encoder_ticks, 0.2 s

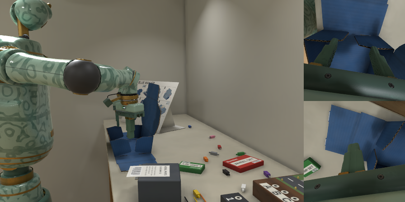R joints 89 43 -90 109 114 -104 65, 461 -182 909, 0 1 -100, -55 83 1, 0. L joints 79 31 -81 102 110 -113 13, 471 122 887, 2 1 -100, 100 -5 2, 64. Torso joints 301. Base. Camera 363 -1134 1165, 19 97 -14, 98 -19 -3
3065,2537,1024,3284,3346,870,2785,0,2948,2406,1130,3213,3295,762,2199,64,301,0,0,2048

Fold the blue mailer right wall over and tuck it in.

3042,2610,1009,3254,3309,915,2886,0,2935,2402,1129,3193,3290,769,2181,65,300,0,0,2048
